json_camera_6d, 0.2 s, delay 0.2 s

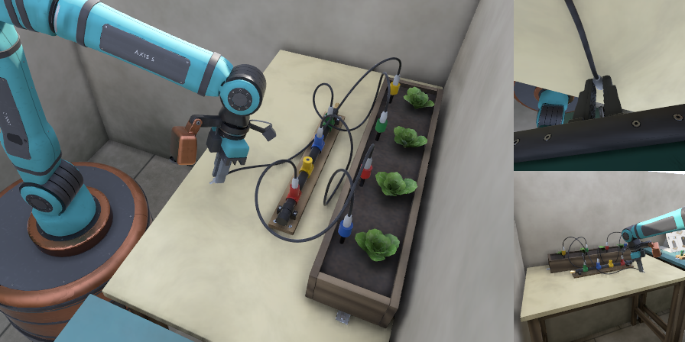R -87 9 949, -27 77 58, 38 64 -67, 12. Camera 762, 0 -68 -74
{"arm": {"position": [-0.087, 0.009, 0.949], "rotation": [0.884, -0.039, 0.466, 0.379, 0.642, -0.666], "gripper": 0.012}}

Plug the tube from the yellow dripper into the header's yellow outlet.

{"arm": {"position": [-0.002, -0.026, 0.936], "rotation": [0.931, -0.362, 0.051, 0.288, 0.642, -0.710], "gripper": 0.000}}
